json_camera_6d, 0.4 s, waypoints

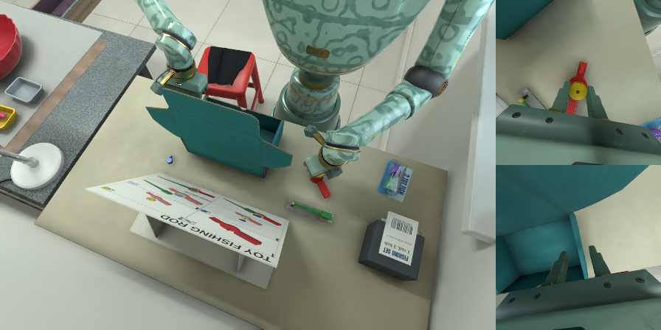R -166 -165 804, -2 55 83, -93 -32 19, 40. L 206 17 814, -2 29 96, 92 -37 13, 30. Base. Camera 1581, -4 -40 -92
{"right": {"position": [-0.166, -0.165, 0.804], "rotation": [-0.373, 0.771, -0.517, -0.928, -0.322, 0.189], "gripper": 0.040}, "left": {"position": [0.206, 0.017, 0.814], "rotation": [-0.389, -0.883, 0.265, 0.921, -0.367, 0.128], "gripper": 0.030}, "base": [0.000, 0.000, 0.000]}

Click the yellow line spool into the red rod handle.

{"right": {"position": [-0.166, -0.165, 0.803], "rotation": [-0.373, 0.771, -0.517, -0.928, -0.322, 0.189], "gripper": 0.040}, "left": {"position": [0.206, 0.020, 0.818], "rotation": [-0.391, -0.881, 0.266, 0.920, -0.369, 0.130], "gripper": 0.000}, "base": [0.000, 0.000, 0.000]}
